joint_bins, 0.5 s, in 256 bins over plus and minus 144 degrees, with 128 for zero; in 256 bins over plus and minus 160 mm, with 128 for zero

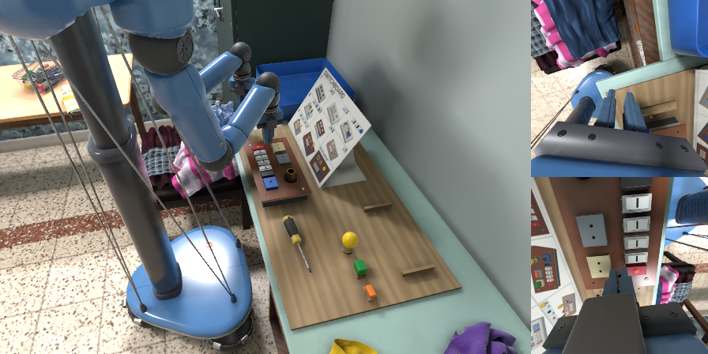R joints -48 11 96 0 -107 132, 365 97 904, 0 0 -100, -100 -9 0, 8. L joints 24 -13 124 0 -111 -142, 319 321 912, 0 0 -100, 88 -48 0, 17. Torso joints 753. Base. Camera 111 -872 1681, 18 70 -69, 97 -24 0

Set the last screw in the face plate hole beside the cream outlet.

134 117 142 128 125 104 13 111 129 123 128 132 164 47 128 128 128 128
